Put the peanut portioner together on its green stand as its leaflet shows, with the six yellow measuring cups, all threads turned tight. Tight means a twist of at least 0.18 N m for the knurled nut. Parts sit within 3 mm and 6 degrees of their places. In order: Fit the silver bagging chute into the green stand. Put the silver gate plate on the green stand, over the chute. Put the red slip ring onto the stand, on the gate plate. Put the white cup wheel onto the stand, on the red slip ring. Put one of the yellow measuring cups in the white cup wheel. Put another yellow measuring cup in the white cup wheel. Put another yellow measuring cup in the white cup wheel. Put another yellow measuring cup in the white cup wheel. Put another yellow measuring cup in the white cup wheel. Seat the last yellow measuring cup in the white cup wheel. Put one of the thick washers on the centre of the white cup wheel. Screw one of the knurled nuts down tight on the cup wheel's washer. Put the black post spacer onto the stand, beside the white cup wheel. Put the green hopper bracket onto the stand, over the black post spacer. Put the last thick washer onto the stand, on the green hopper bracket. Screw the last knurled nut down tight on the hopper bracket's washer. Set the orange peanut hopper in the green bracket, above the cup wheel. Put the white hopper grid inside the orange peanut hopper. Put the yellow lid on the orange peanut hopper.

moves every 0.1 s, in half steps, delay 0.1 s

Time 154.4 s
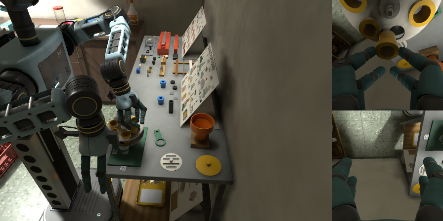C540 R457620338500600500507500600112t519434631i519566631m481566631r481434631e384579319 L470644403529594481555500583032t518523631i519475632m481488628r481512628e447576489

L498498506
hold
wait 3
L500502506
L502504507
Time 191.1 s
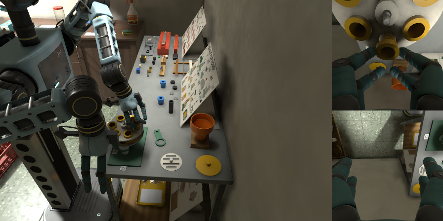C540 R457620338500600500507500600112t519434631i519566631m481566631r481434631e384579319 L473648412534594496510501600032t518524631i519476631m481488627r481512627e430557475

L497498492500520500500
L496498486500528500500
L496500486498530499500
L493502486498532499500
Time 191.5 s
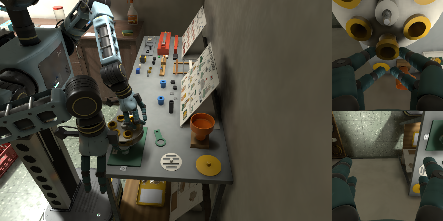C540 R457620338500600500507500600112t519434631i519566631m481566631r481434631e384579319 L473648411534594494518500598032t518524631i519476631m481488627r481512627e431557476

L493504486498532499500
L492506485500532500500
L493506486499532502500
L492506488499530502500
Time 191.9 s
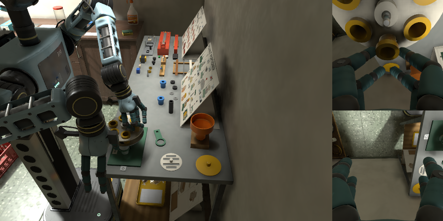C540 R457620338500600500507500600112t519434631i519566631m481566631r481434631e384579319 L472649408533594487534501594032t518524631i519476631m481488627r481512627e432558477

L492504488500530500500
L489506488500530500500
L491504489500528500500
L494502492
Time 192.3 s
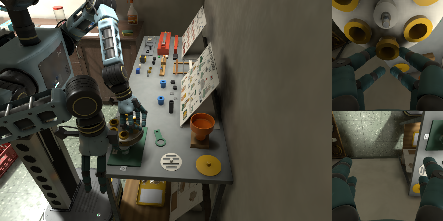C540 R457620338500600500507500600112t519434631i519566631m481566631r481434631e384579319 L471650405530594482550501587032t518524631i519476631m481488627r481512627e435560479

hold
L497500500498504499500
hold
hold
